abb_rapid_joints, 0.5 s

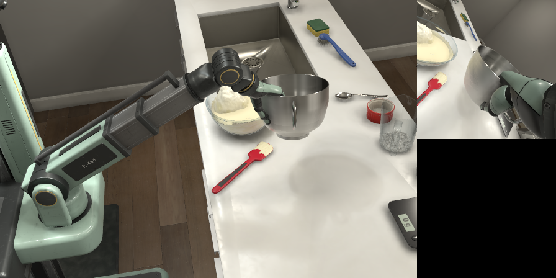R joints 6 121 83 123 12 -85 -42, 678 -28 258, 11 -23 -97, 84 55 -3, 0, tips 17 42 124, 21 55 124, 4 58 124, -12 60 121. Torso joints 543. Camera 452 -1147 1150, 4 77 -64, 99 -12 -9
MoveAbsJ [6.1,120.7,83.1,123.0,12.2,-84.8,-41.7], vmax, fine, tool0;
g_MoveTo 0.0;
Set_thumb [17.1,42.1,123.8];
Set_index [21.2,55.1,124.1];
Set_middle [3.9,57.7,123.6];
Set_ring [-11.9,60.1,120.7];
Set_torso [542.9];

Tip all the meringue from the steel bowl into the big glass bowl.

MoveAbsJ [-2.9,123.4,80.7,119.8,5.0,-86.7,-56.3], vmax, fine, tool0;
Set_thumb [16.0,75.0,104.8];
Set_index [20.2,42.1,118.1];
Set_middle [4.0,55.1,122.8];
Set_ring [-11.5,56.6,119.5];
